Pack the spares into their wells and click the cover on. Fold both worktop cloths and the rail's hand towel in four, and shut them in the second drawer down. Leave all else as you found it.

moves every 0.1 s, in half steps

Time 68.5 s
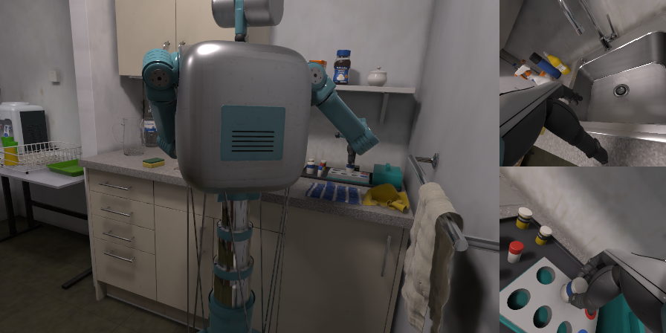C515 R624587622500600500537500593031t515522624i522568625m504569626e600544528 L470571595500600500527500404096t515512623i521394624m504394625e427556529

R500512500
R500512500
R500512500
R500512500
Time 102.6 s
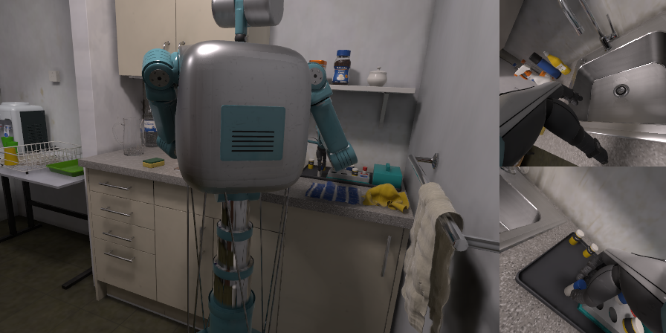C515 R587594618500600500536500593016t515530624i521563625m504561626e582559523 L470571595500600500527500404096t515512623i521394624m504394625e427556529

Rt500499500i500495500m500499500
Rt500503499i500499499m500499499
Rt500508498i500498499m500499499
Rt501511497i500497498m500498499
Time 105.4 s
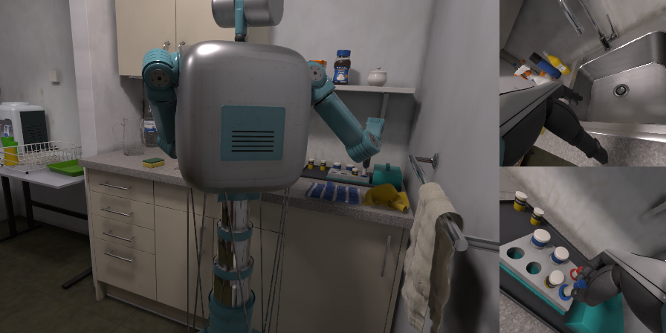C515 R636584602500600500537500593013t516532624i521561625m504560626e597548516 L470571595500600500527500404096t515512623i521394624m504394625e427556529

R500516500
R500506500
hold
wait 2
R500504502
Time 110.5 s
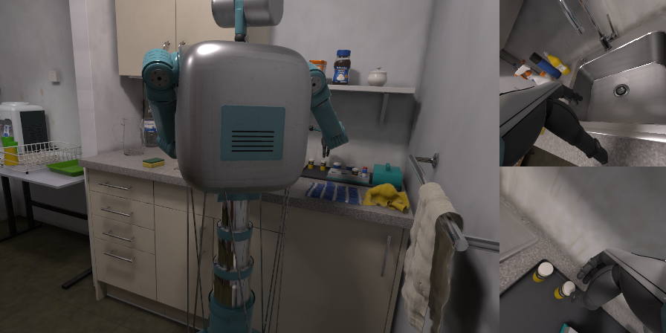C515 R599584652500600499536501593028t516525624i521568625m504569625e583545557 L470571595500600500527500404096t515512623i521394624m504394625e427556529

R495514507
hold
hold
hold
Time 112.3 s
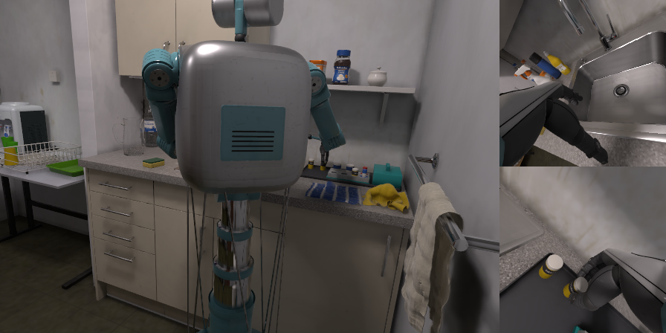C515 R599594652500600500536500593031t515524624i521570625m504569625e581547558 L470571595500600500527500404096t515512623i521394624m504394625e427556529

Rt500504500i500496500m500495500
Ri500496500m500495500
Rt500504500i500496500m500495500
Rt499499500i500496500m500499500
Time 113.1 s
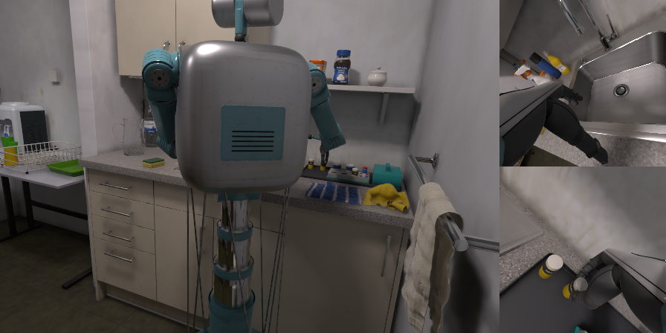C515 R599594652500600500536500593022t516528624i521565625m504564625e581547558 L470571595500600500527500404096t515512623i521394624m504394625e427556529

hold
Rt500509498
Rt500507498i499495499
Rt500506499i499496499m500497499
hold
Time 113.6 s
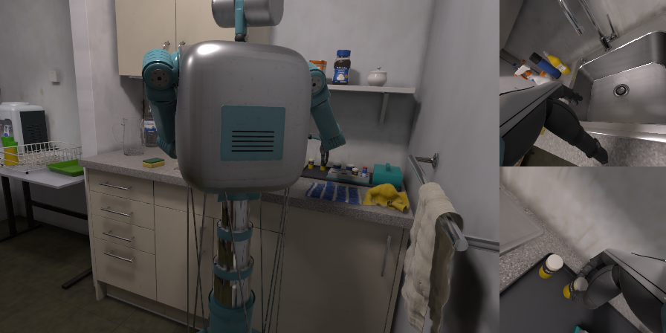C515 R599594652500600500536500593022t516528624i521565625m504564625e581547558 L470571595500600500527500404096t515512623i521394624m504394625e427556529

R500498500
R500488500
R500474500
R500456500
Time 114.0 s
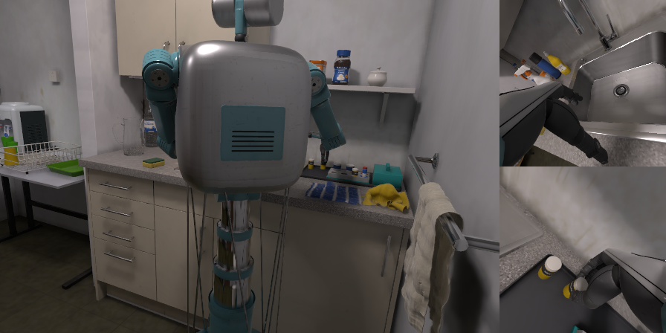C515 R599592652500600500536500593022t516528624i521565625m504564625e581547558 L470571595500600500527500404096t515512623i521394624m504394625e427556529

R500442500
R502428498
R504426489
R514448463500496500500
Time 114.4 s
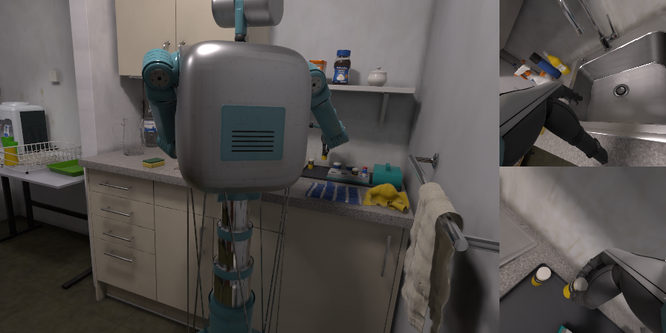C515 R599578651500600501536499593022t516528624i521565625m504564625e584545558 L470571595500600500527500404096t515512623i521394624m504394625e427556529

R526476435500490500500
R532494420498488500500t499508498i500496499
R531498418498488500500t500509498i500495499m501496499
R529502418498488500500t500510498
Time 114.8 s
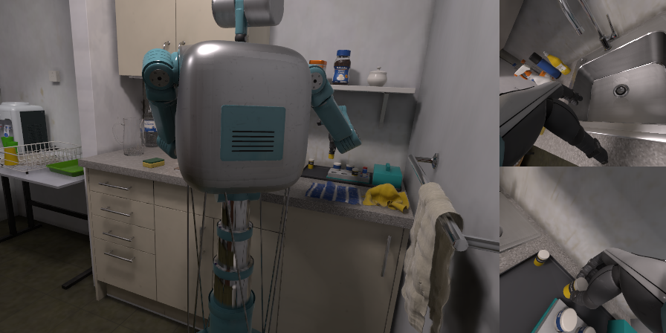C515 R604575638500600500530500595022t515528624i521565625m504564625e592547544 L470571595500600500527500404096t515512623i521394624m504394625e427556529

R532500420500488500500
R532500420500488500500
R532502420498490500500
R528512425498490500500
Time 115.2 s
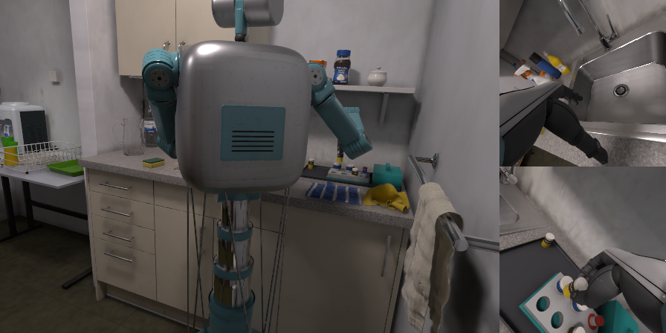C515 R611575619500600500521499598021t515528624i521565625m504564626e596548527 L470571595500600500527500404096t515512623i521394624m504394625e427556529

R524522435498492500500
R516538461498494500500
R506548487
R500544498
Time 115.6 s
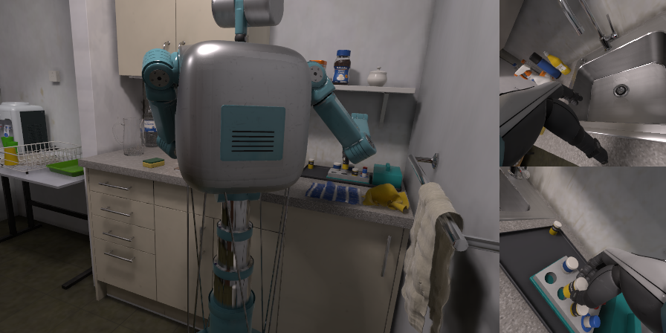C515 R615582610500600500516500599021t515528624i521565625m504564626e595550518 L470571595500600500527500404096t515512623i521394624m504394625e427556529

R498532500
R500516500
hold
hold
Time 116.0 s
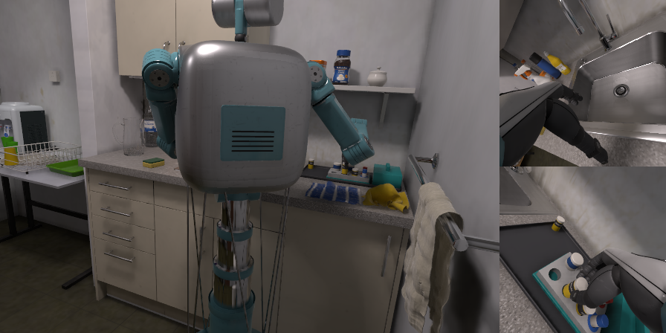C515 R615586610500600500516500599021t515528624i521565625m504564626e594551518 L470571595500600500527500404096t515512623i521394624m504394625e427556529

hold
R500502502
R500506502
R500510502
R500512502502500502500
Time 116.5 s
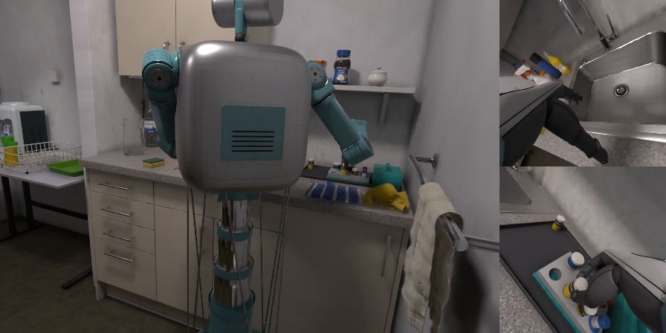C515 R615588610500600500516500599021t515528624i521565625m504564626e593551518 L470571595500600500527500404096t515512623i521394624m504394625e427556529

R500512502
R500512500500500500500
R500512500
R500512500
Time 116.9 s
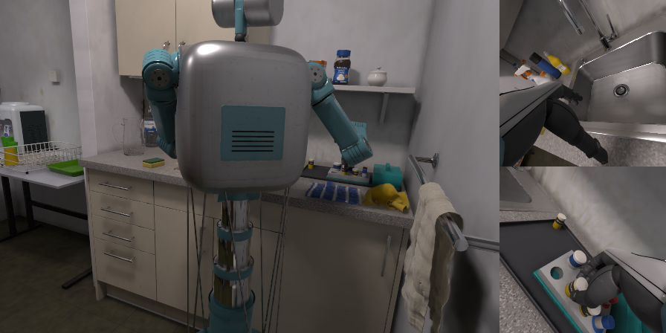C515 R615590610500600500516500599021t515528624i521565625m504564626e592552518 L470571595500600500527500404096t515512623i521394624m504394625e427556529

R500512500
R500512500
R500512500
R500508500
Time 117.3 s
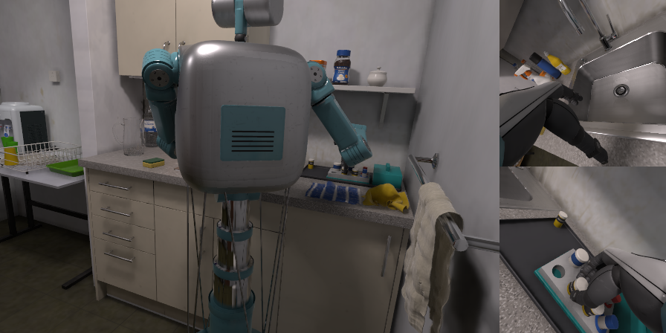C515 R615592610500600500516500599021t515528624i521565625m504564625e592553518 L470571595500600500527500404096t515512623i521394624m504394625e427556529

R500500500
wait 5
Rt501508498
Rt500503499i500498499m500498499
Rt500499500i500501500m500501500
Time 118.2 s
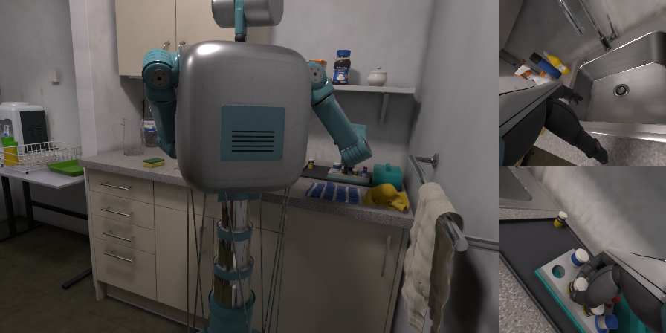C515 R615592610500600500516500599022t515527624i521565625m504564625e592552518 L470571595500600500527500404096t515512623i521394624m504394625e427556529

Rt500499500
Rt500499500i500502500m500502500
Rt500498500i500503500m500503500
Rt500496500i500505500m500506500
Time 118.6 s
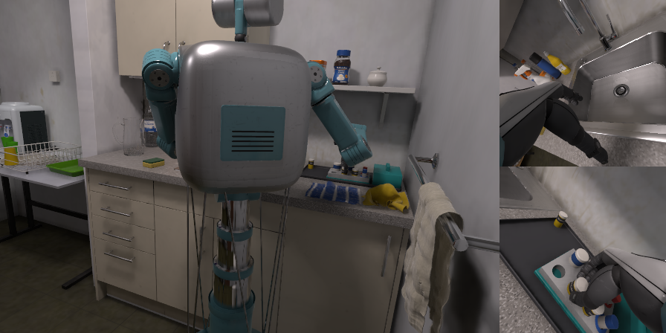C515 R615592610500600500516500599027t515525624i521568625m504567625e592553518 L470571595500600500527500404096t515512623i521394624m504394625e427556529

Rt500496500m500507500
Rm500507500
R500500500
hold
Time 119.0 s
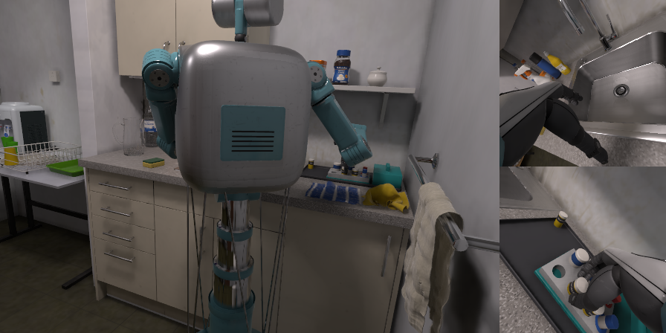C515 R615592610500600500516500599036t515522624i521572625m504574625e592553518 L470571595500600500527500404096t515512623i521394624m504394625e427556529

R500488500
R500472500m500500499
R492460511500502500500m500498500
R482456527500504500500
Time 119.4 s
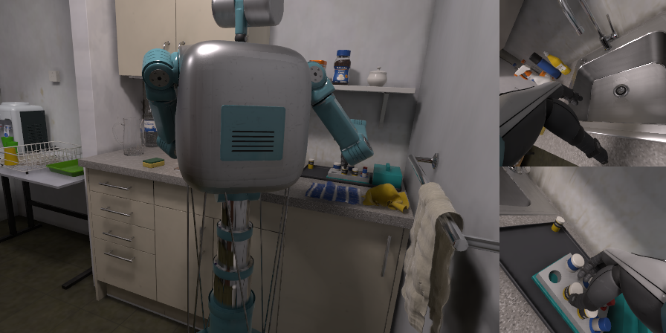C515 R614586612500600500517500598036t515522624i521572625m504574625e593552519 L470571595500600500527500404096t515512623i521394624m504394625e427556529

R468468552500506500500m500498500
R453486572500508500500
R444498582500510500500
R445500584500512500500
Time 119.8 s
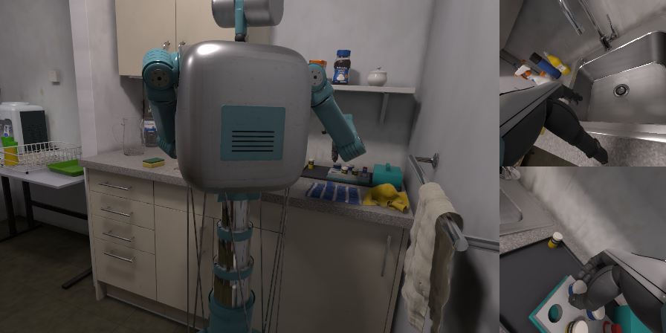C515 R604583627500600500524500597035t515522624i521572625m504572625e591551531 L470571595500600500527500404096t515512623i521394624m504394625e427556529

R445500584500512500500
R445498584500510500500
R443500584502510500500
R445500584502510500500
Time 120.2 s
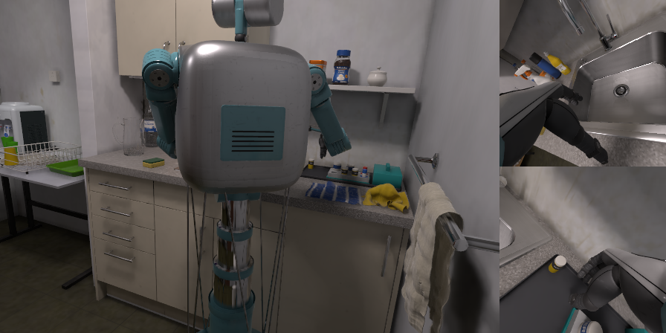C515 R592583645500600500531500595035t515522624i521572625m504572625e584551549 L470571595500600500527500404096t515512623i521394624m504394625e427556529

R448500577500510500500
R454498568500508500500
R467506548502506500500
R484516525
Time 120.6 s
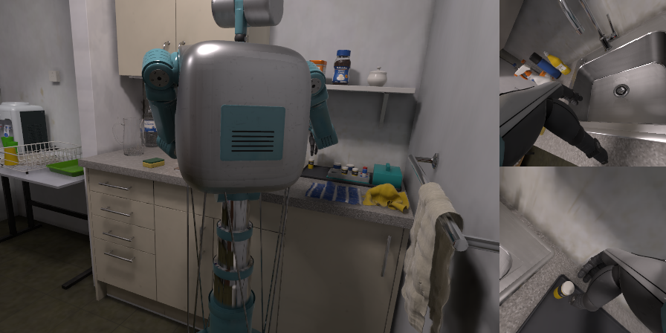C515 R584584658500600500537500593035t515522624i521572625m504572625e575547563 L470571595500600500527500404096t515512623i521394624m504394625e427556529

R493516509
hold
hold
hold
R500510500t500498500i500502500m500502500
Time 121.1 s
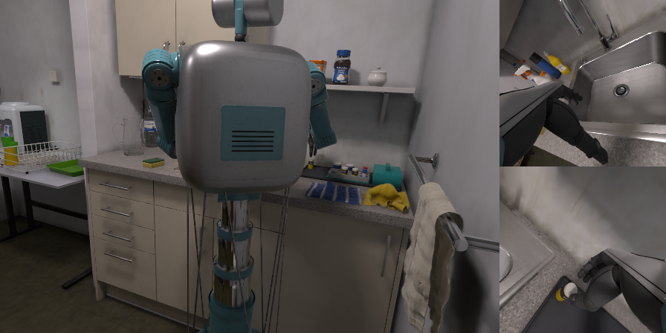C515 R583585658500600500537500593035t515522624i521572625m504572625e573547563 L470571595500600500527500404096t515512623i521394624m504394625e427556529

R500522500
R500532500
R500534498
R498532498
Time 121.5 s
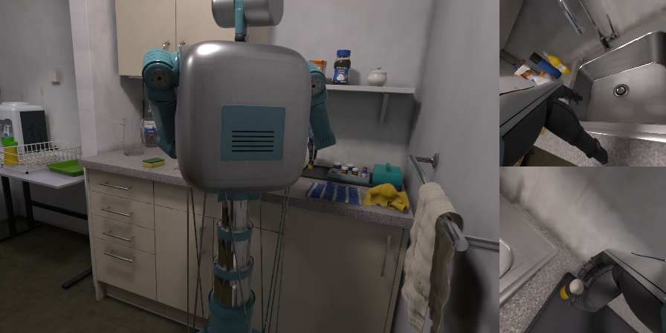C515 R583592658500600500537500593039t515520624i521573625m504574625e572548563 L470571595500600500527500404096t515512623i521394624m504394625e427556529

R498524500
R500512500
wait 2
R500500500
Rt500503500i500498500m500498500
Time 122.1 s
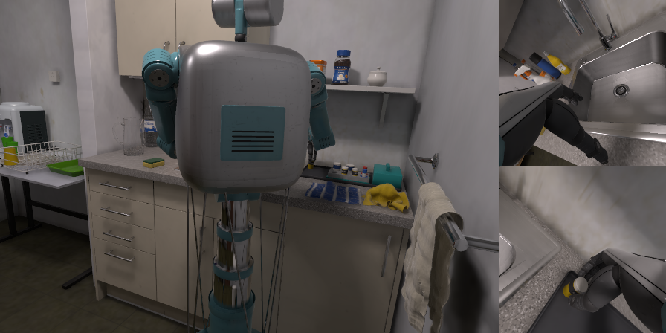C515 R583594658500600500537500593039t515520624i521573625m504574625e572549563 L470571595500600500527500404096t515512623i521394624m504394625e427556529

Rt500505500i500496500m500495500
Rt500505500
Rt500505500i500496500m500495500
Rt500504500i500496500m500495500
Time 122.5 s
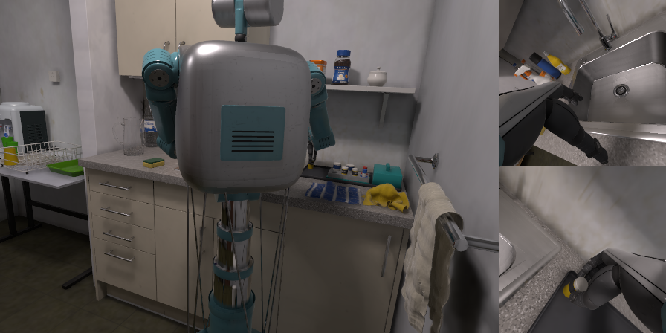C515 R583594658500600500537500593027t515526624i521569625m504568625e572549563 L470571595500600500527500404096t515512623i521394624m504394625e427556529

Rt500504500i500496500m500495500
Rt500504500i500496500m500495500
Rt500500499i500501500m499500500
Rt500504499i500499500m500500499
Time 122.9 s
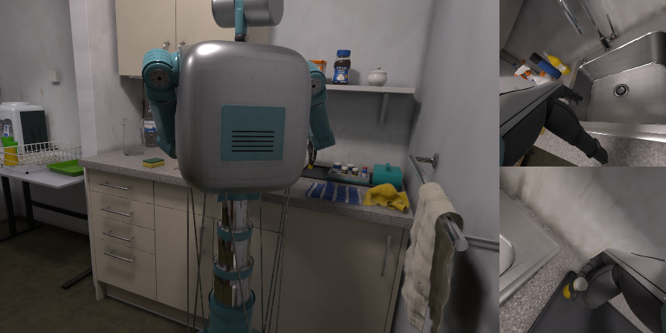C515 R583594658500600500537500593024t515527624i521567625m504566625e572549563 L470571595500600500527500404096t515512623i521394624m504394625e427556529

Rt501508498i500496499m500499499
Rt501511498i500494499m500497499
Rt501509498
Rt500509498i499493498m500496499
Rm500495499
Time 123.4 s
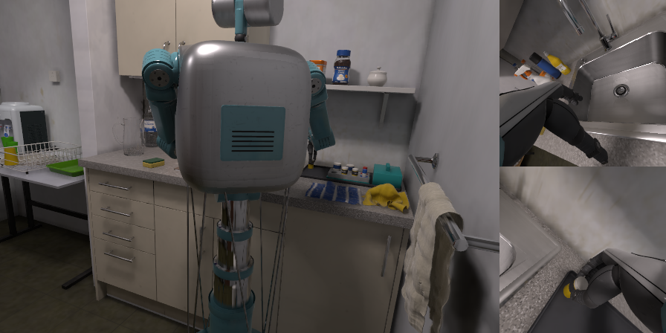C515 R583594658500600500537500593021t515529624i521566625m504566625e572549563 L470571595500600500527500404096t515512623i521394624m504394625e427556529

hold
R500498500
R500486500
R502472500
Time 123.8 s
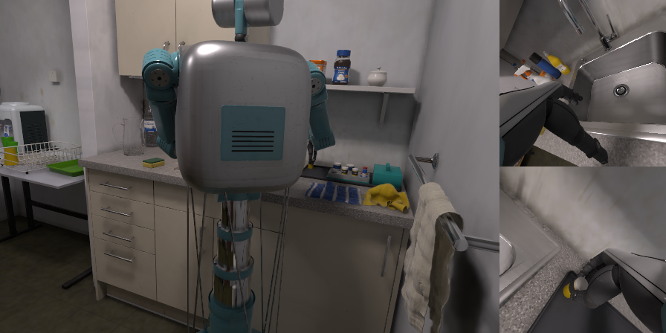C515 R583594658500600500537500593021t515529624i521566625m504565625e572549563 L470571595500600500527500404096t515512623i521394624m504394625e427556529

R502454498500498500500
R504446489498494500500
R515462467498482500500
R526484445500470500500
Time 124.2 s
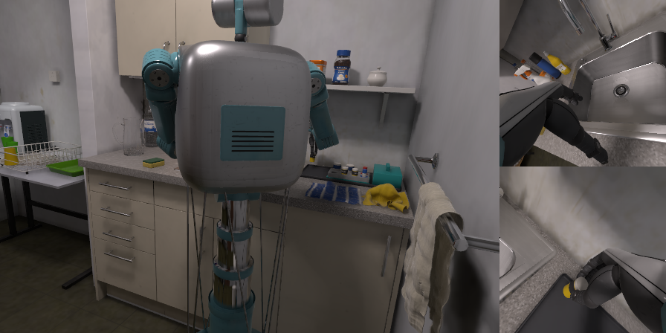C515 R585584655500600500531500595021t515529624i521566625m504565625e576548560 L470571595500600500527500404096t515512623i521394624m504394625e427556529

R528496433500464502500
R529498430500462502500
R527500431498462500500
R528500433498464500500
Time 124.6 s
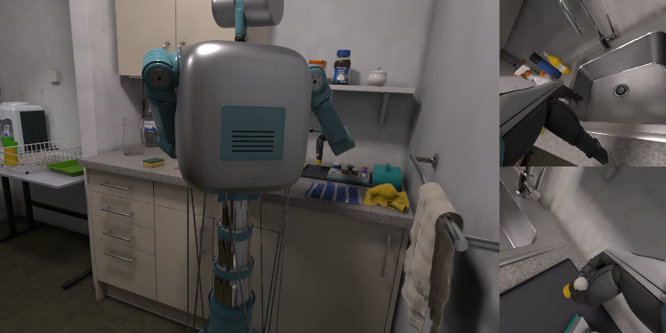C515 R590583642500600500507500600021t515529624i521566625m504565625e588549546 L470571595500600500527500404096t515512623i521394624m504394625e427556529

R530500432498464500500
R529500430500464500500
R529500430500464500500
R532498432498468500500
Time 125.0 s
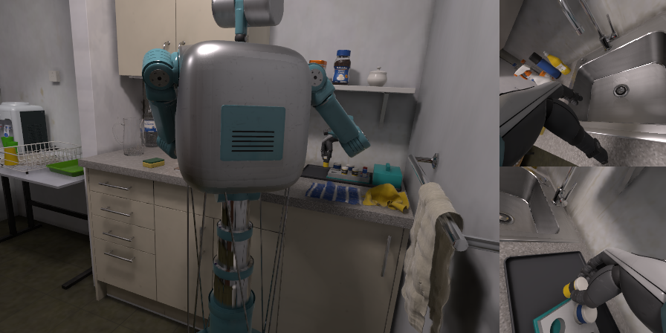C515 R597583626501600500477500597021t515529624i521566625m504565625e596547533 L470571595500600500527500404096t515512623i521394624m504394625e427556529

R535500440498480502500
R536504450498490502500
R525512466
R513518482
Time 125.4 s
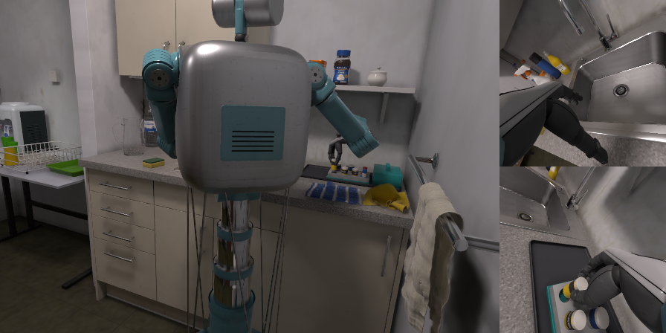C515 R603584615500600500467500595021t515529624i521566625m504565625e599545524 L470571595500600500527500404096t515512623i521394624m504394625e427556529

R505514493
hold
hold
hold
R498504502
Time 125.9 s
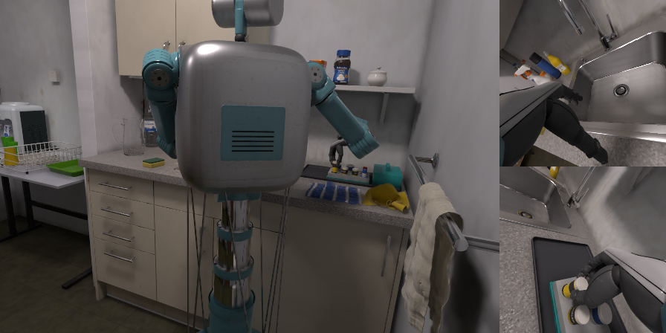C515 R604586614500600499468501595021t515529624i521566625m504565625e599546524 L470571595500600500527500404096t515512623i521394624m504394625e427556529

R498510502502500498500e490510502
R500512500
R500512500
R500512500
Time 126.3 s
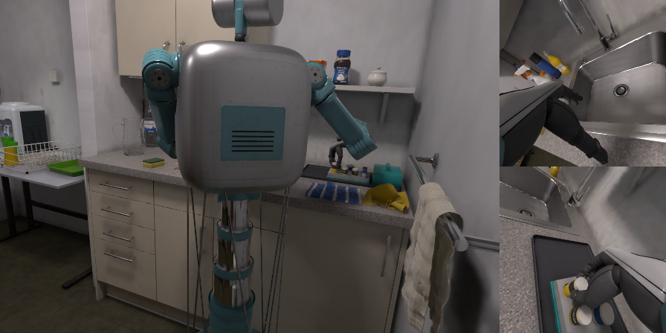C515 R604588614501600500468500595021t515529624i521566625m504565625e597547524 L470571595500600500527500404096t515512623i521394624m504394625e427556529

R500512500
R500512500t499509497m501496498
R500512500
R500510500
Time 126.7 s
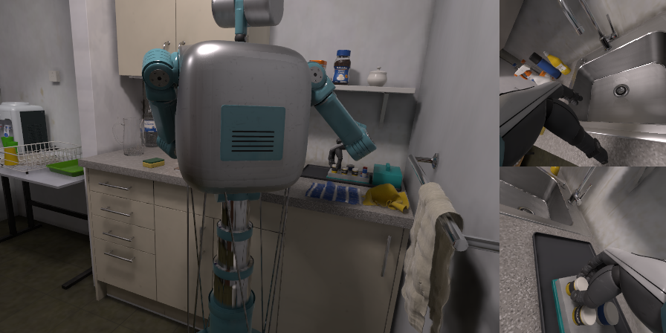C515 R604591614501600500468500595021t514529624i521566625m504565625e597548524 L470571595500600500527500404096t515512623i521394624m504394625e427556529

R500510500
R500510500
hold
R500500500
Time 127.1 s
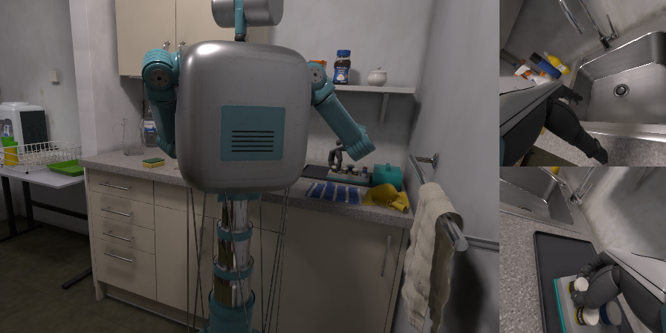C515 R604592614501600500468500595021t514528624i521565625m504564625e596548524 L470571595500600500527500404096t515512623i521394624m504394625e427556529

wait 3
Rt501510498i500495499m500497499
hold
Rt501509498i500496499
Rt500504499i500498499m500498499
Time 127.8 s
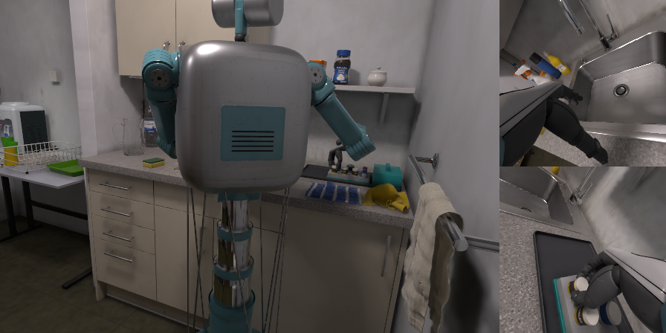C515 R604592614501600500468500595021t514529624i521565625m504565625e596548524 L470571595500600500527500404096t515512623i521394624m504394625e427556529

Rt500499500i499500500m501500500
Rt500499500i500501500m500501500
Rt500498500i500502500m500502500
Rt500498500i500502500m500503500
Rt500496500i500504500m500504500
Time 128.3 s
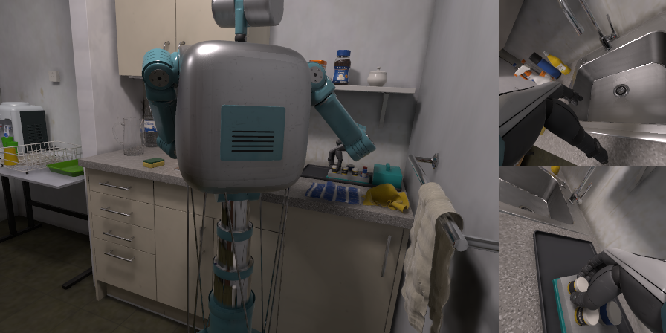C515 R604592614501600500468500595027t514525624i521568625m504568625e596548524 L470571595500600500527500404096t515512623i521394624m504394625e427556529

Ri500503500m500504500
Rt501497500
Ri500501500m500502500
Ri500501500
R500490500
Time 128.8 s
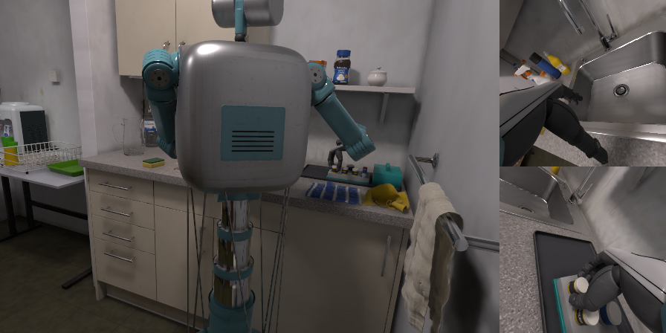C515 R604592614500600500468500595034t515522624i521571625m504572625e596548524 L470571595500600500527500404096t515512623i521394624m504394625e427556529

R500474500
R504456499500506500500
R510446498500512500500
R518458499500522500500
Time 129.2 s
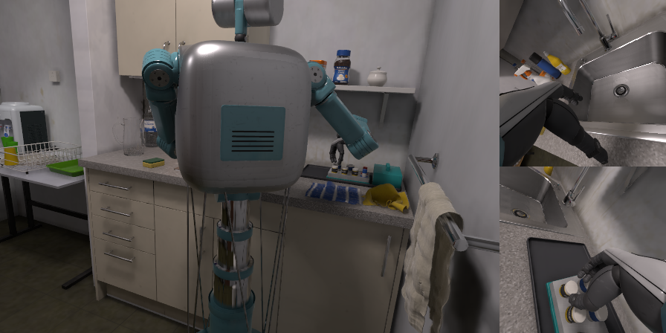C515 R605583614501600500474500596034t515522624i521571625m504572625e598546523 L470571595500600500527500404096t515512623i521394624m504394625e427556529

R524478498500530500500
R528492498500536500500
R528496498500536500500
R528496498500536500500
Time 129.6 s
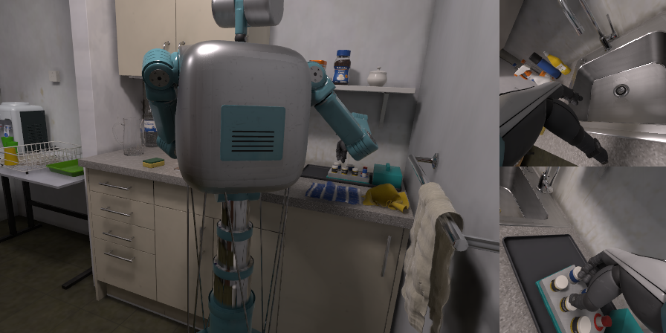C515 R611581614500600500499500600034t515522624i521571625m504572625e598547522 L470571595500600500527500404096t515512623i521394624m504394625e427556529

R530496497500538500500
R530496495500538500500
R528496496500536500500
R528494498500536500500
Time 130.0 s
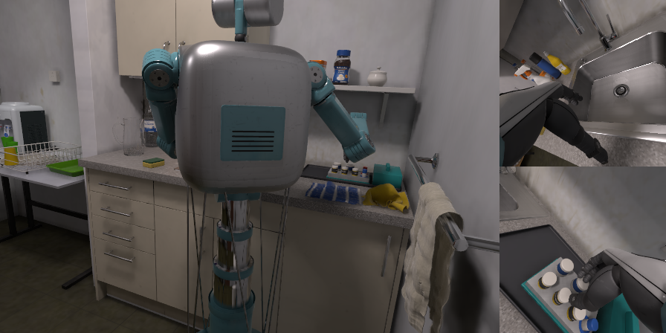C515 R617580613500600500527500596034t515522624i521571625m504572625e595549522 L470571595500600500527500404096t515512623i521394624m504394625e427556529

R530496497500536498500
R530496497500538498500
R528496498500538500500
R528496498500536500500
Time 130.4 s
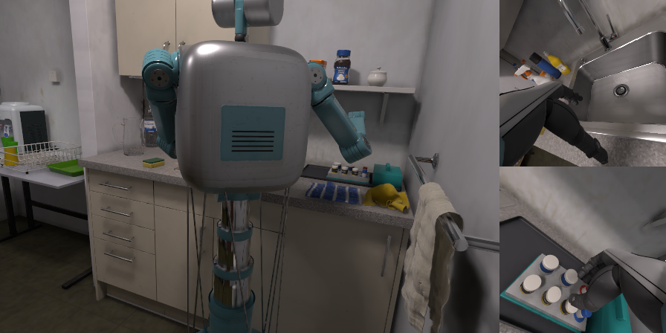C515 R623579612500600500552500585034t515522624i521571625m504572625e594551524 L470571595500600500527500404096t515512623i521394624m504394625e427556529

R528496498500536500500
R530496495500536500500
R530496497500536500500
R530496497500536498500
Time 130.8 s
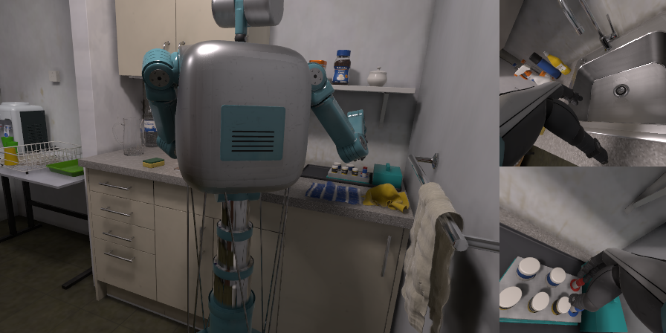C515 R630578611499600500573500568034t515522624i521571625m504572625e592552527 L470571595500600500527500404096t515512623i521394624m504394625e427556529

R530496497500538498500
R532496497500538500500
R534498495500536500500
R536500494500536498500
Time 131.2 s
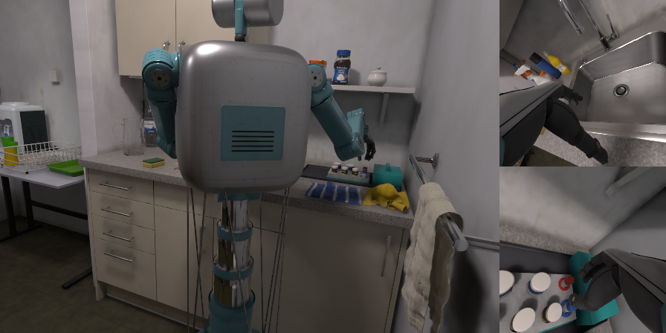C515 R637577610500600500589500546034t515522624i521571625m504572625e591552533 L470571595500600500527500404096t515512623i521394624m504394625e427556529

R538500496498536498500
R540500496498536500500
R542500495500536500500
R541502493500538500500
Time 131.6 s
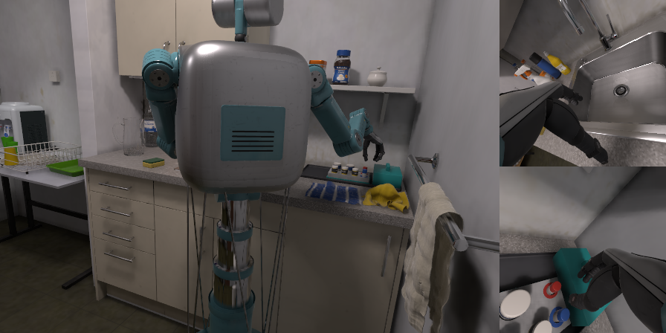C515 R645577609499600500598501520034t515522624i521571625m504572625e591549539 L470571595500600500527500404096t515512623i521394624m504394625e427556529

R543502493500538498500
R543502493500536498500
R544502495500536500500
R544502495500536500500
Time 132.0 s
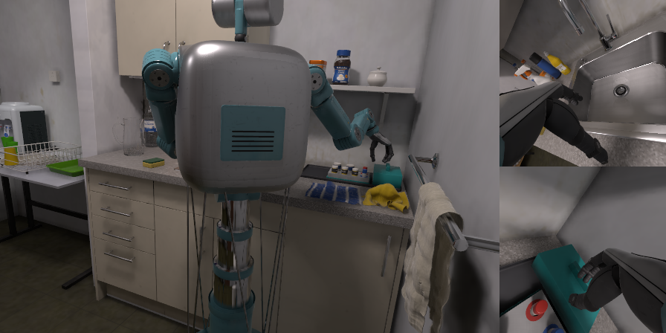C515 R655578608499600500600501493034t515522624i521571625m504572625e592545547 L470571595500600500527500404096t515512623i521394624m504394625e427556529

R544502495500536498500
R540500496500534498500
R536500496500532498500
R528502496500524500500
